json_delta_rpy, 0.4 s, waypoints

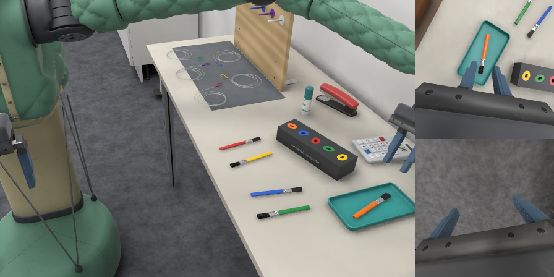R 673 90 229, 0 0 -100, 0 100 0, 110. L 721 892 116, 13 -43 -89, -96 -29 0, 32. Camera 1227 278 666, -77 26 -59, 31 95 0

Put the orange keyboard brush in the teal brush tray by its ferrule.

{"right": {"position": {"x": -0.1, "y": 0.1, "z": -0.1}, "rotation": {"roll": 0.1, "pitch": -0.1, "yaw": 0.0}}, "left": {"position": {"x": 2.0, "y": -0.7, "z": 0.0}, "rotation": {"roll": 0.1, "pitch": 0.0, "yaw": 0.0}}}
